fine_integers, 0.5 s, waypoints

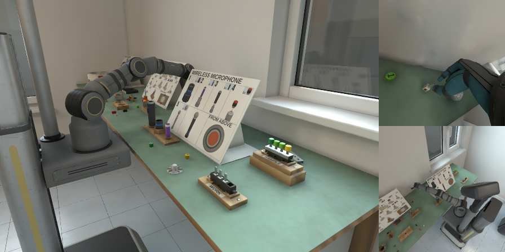R 684 98 59, 5 -4 -100, 75 -66 7, 6, tips 13 26 104, 13 52 105, 5 36 62. Base. Camera -62 -899 379, 50 80 -33, 85 -53 -1
68411,9775,5944,28064,12716,424,578,1295,2600,10417,1325,5227,10500,521,3649,6235,0,0,0

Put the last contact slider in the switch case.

68574,10056,4122,28067,12717,441,0,1304,3308,10421,1379,4520,10513,518,3681,6227,-1,21,0
